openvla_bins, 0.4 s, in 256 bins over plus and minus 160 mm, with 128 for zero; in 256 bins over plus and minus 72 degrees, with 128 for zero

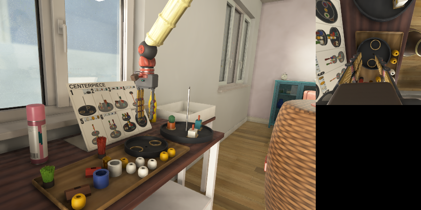R -55 39 866, -4 98 19, 84 14 -52, 47. Base. Camera 361, 4 -98 -19

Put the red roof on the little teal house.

89 145 65 127 150 132 90 128 128 128
